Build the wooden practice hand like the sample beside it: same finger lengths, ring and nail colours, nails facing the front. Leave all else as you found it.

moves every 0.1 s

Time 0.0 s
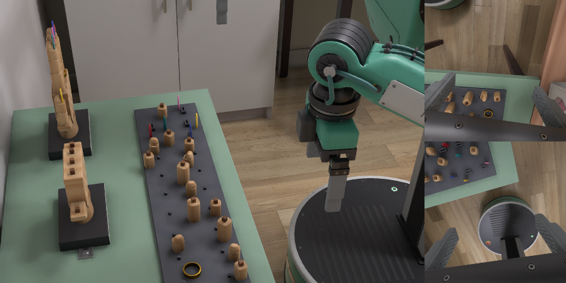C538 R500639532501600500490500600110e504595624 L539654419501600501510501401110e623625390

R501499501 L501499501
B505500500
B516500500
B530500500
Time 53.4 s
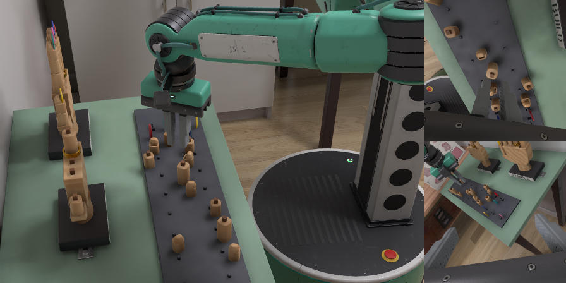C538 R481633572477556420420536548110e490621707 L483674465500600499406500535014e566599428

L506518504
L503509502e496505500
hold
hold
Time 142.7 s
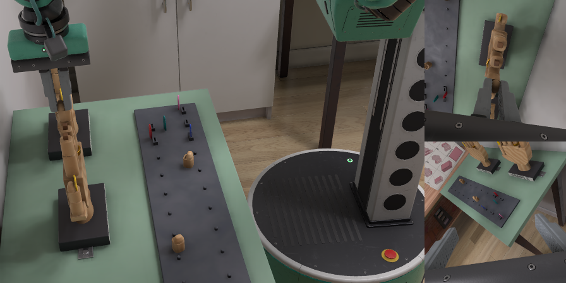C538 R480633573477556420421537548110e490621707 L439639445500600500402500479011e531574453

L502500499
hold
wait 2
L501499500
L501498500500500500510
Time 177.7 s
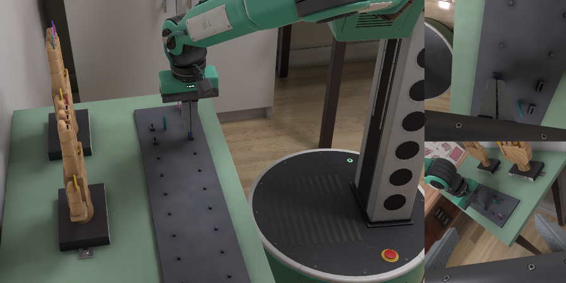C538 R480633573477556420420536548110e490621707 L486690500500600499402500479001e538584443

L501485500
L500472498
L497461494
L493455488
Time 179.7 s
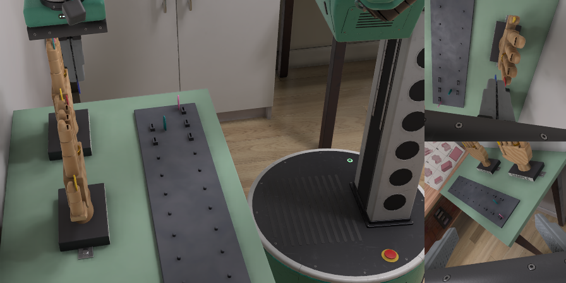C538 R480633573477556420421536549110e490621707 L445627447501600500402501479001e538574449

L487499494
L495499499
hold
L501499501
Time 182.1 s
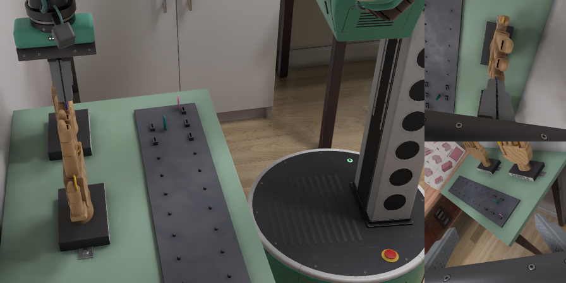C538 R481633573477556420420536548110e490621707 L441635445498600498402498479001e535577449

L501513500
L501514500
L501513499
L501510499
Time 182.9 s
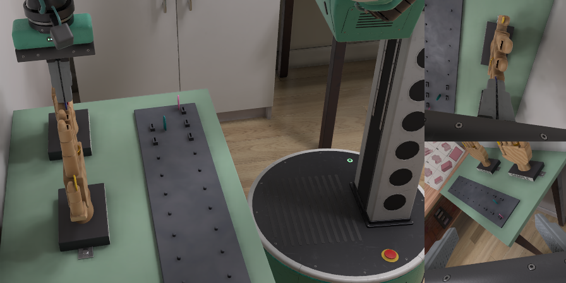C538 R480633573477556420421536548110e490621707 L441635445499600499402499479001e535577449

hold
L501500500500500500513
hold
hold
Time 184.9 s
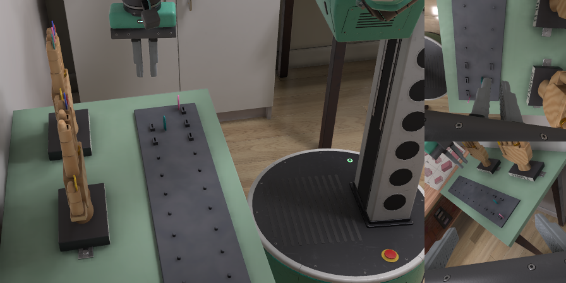C538 R480633573477556420420536548110e490621707 L469650488499600498400499493014e548573444

L516528544501505499500
L515530544501505499500
L514531543501505500500
L513531543501505500500
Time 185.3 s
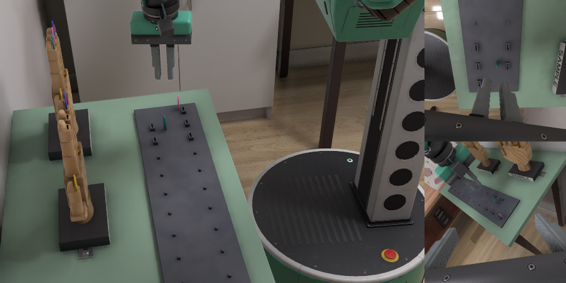C538 R480633573477556420420536549110e490621707 L474664507500600499400500501014e539572449

L512533542500504500500
L510534540500503500500
L508532534501502500500
L507529526e473511517
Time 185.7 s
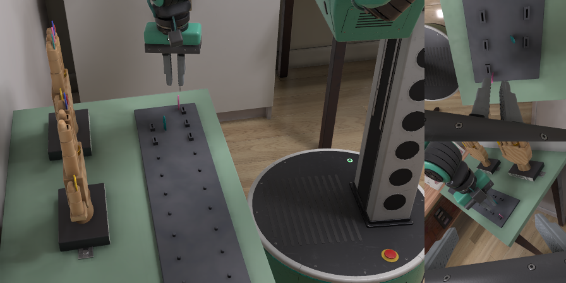C538 R480633573477556420421536548110e490621707 L478678523500600499400500505014e525573459

L505522516e481514508
L502514507e489514501
L501506502e495509499
L501501500e498504499
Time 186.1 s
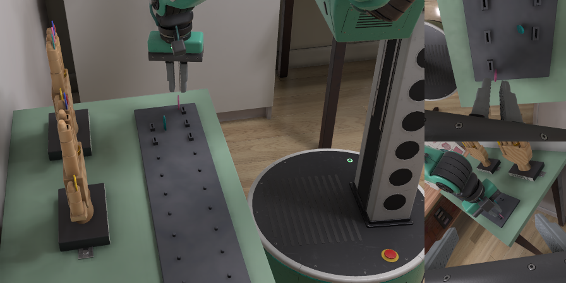C538 R480633573477556420420536548110e490621707 L478684526500600499400500505014e520577461

hold
hold
L500503500
L500506500500501500500
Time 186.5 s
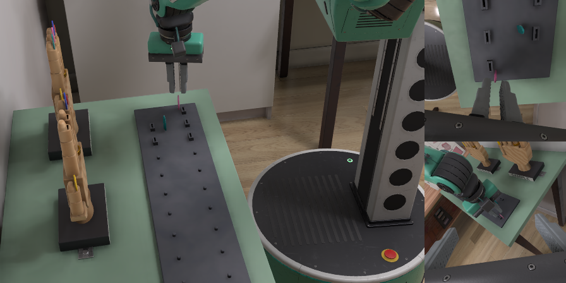C538 R480633573477556420420536548110e490621707 L478685526500600499400500505014e519578461

L501508500
L501509500
L501509500
L501507500
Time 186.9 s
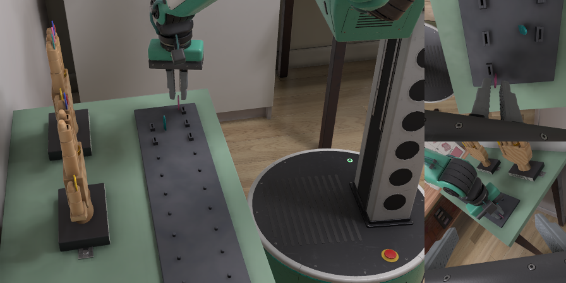C538 R480633573477556420420536548110e490621707 L478689526500600499400500506014e517580462

L501504500
L501502500
hold
hold
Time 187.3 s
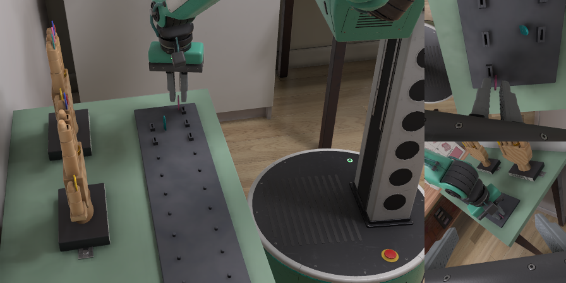C538 R480633573477556420420536548110e490621707 L478690526500600499400500506014e517580462

L501499500500500500486
hold
hold
hold
L501498500
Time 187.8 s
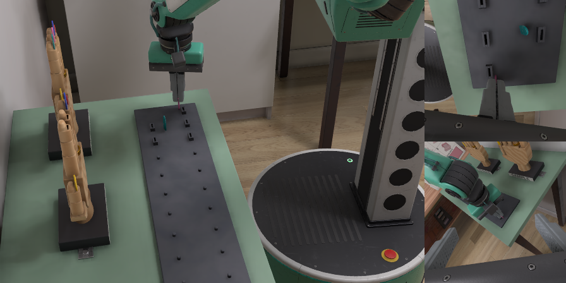C538 R480633573477556420420536548110e490621707 L478690526500600499400500506001e517580462

L501492500
L501484499
L499470495
L497459488500499500500
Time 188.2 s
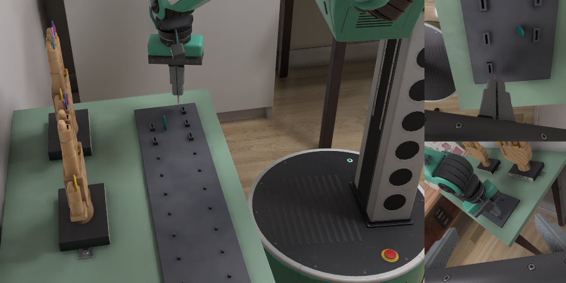C538 R480633573477556420420536548110e490621707 L478683525500600500400500506001e520577460

L495454479500498501500
L493456471499497500500
L490459465499496500500
L489462462500496500500
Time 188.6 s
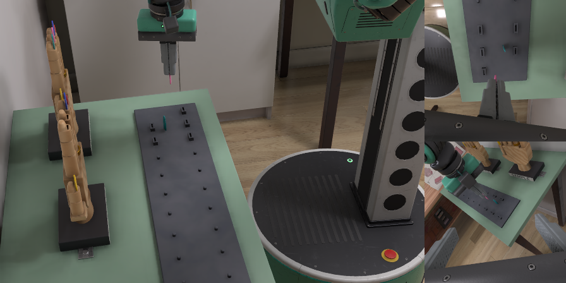C538 R481633573477556420420536548110e490621707 L475664513500600499400500501001e534572452

L488465459500496500500
L487467457499495500500e520505485
L486469456499494500500
L486471456500494500500
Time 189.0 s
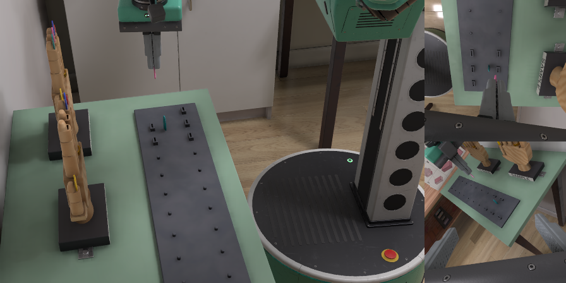C538 R480633573477556420420536548110e490621707 L469650495500600500400500494001e545574445

L485472455500495500500
L484474454499495500500
L483475454499495500500
L482477454499495500500
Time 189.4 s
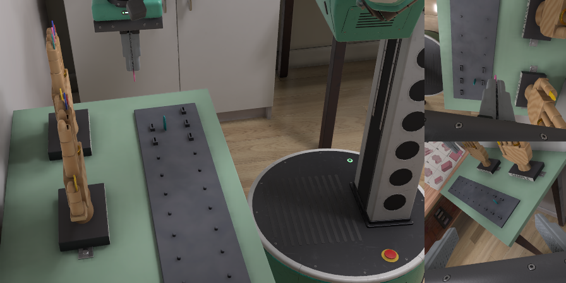C538 R480633573477556420420536548110e490621707 L462639474500600500401500486001e549575442

L481478454499495500500
L480480454499496501500
L478482454500497501500
L477483455
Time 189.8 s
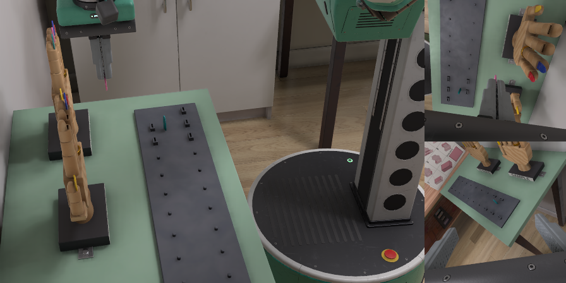C538 R480633573477556420420536549110e490621707 L454630453500600500402500480001e547575443

L476488461499499500500
L476492470
L480496482
L487499492
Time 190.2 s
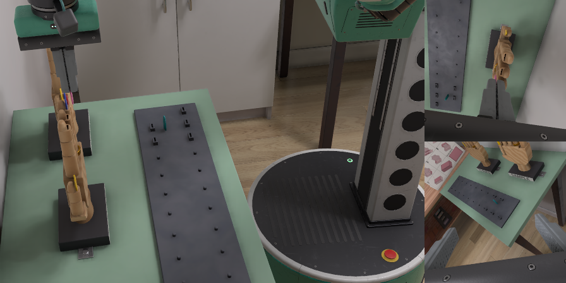C538 R480633572477556420421536549110e490621707 L444627439500600500402500479001e537576448

L494500498
hold
hold
hold
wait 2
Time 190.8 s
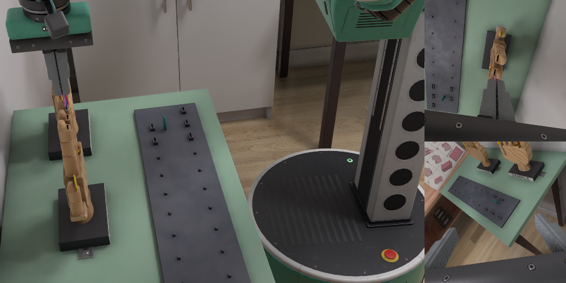C538 R480633573477556420420536548110e490621707 L442627438500600499402500479001e535576449

hold
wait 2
L502502502500500501500
L502507502
L502510501
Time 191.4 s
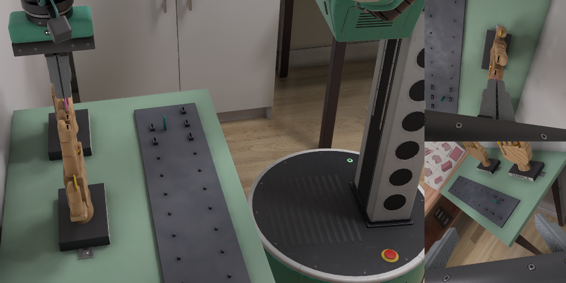C538 R481633573477556420420536548110e490621707 L443629439499600499402499480001e536577448

L501510501
L501508501
L501505501
L501502501
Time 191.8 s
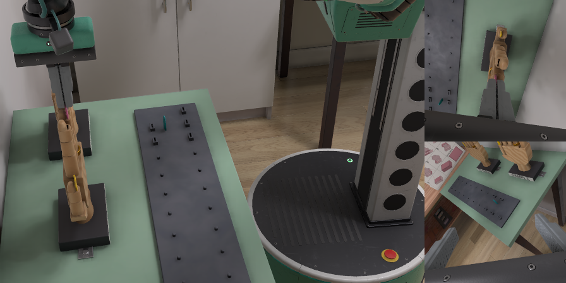C538 R480633573477556420420536548110e490621707 L443633439499600499402499480001e536578447

L500500501
L500501501
L501503502
hold
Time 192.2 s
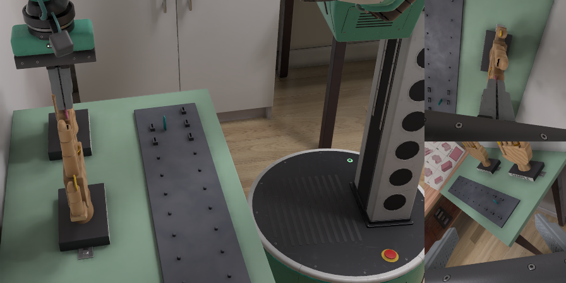C538 R480633573477556420420536548110e490621707 L442634439499600499402499480001e536578447

hold
hold
L501502500
L501505500
L501507500
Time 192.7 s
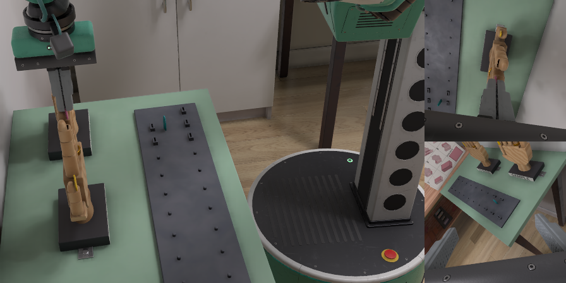C538 R481633573477556420420536548110e490621707 L442635439499600499402499480001e536579447

L501508501
L501511501
L501513500
hold
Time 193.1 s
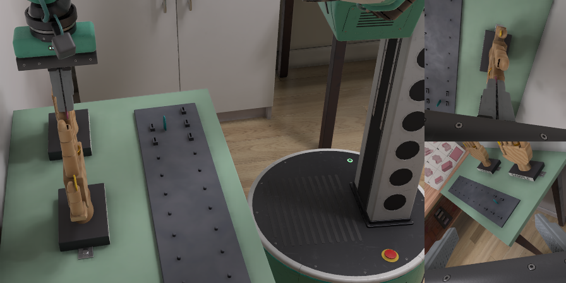C538 R481633573477556420420536548110e490621707 L443635439498600499402498480001e536579447

L501512499
L501509499
L501504499
L501501499
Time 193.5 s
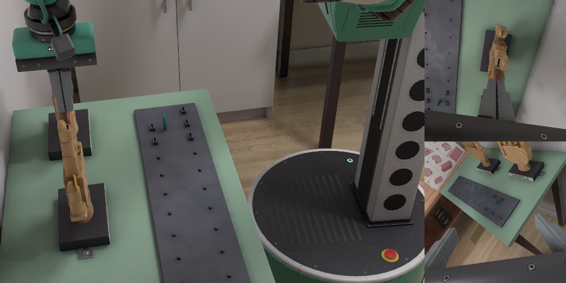C538 R480633573477556420421536548110e490621707 L442635439499600499402499480001e536579447

L502499500
hold
hold
hold
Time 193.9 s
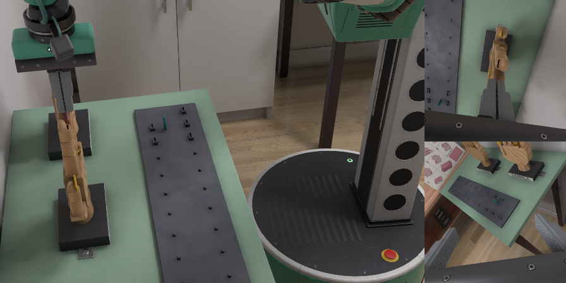C538 R480633573477556420420536548110e490621707 L442635439499600499402499480001e536579447

hold
L501499501500500500513
hold
hold
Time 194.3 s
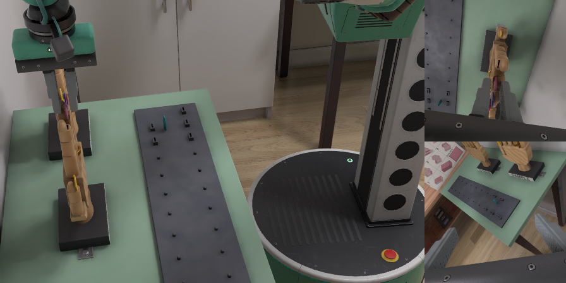C538 R480633573477556420420536548110e490621707 L442635439499600500402499480014e536579447

hold
L501497501
L501492501
L502486501
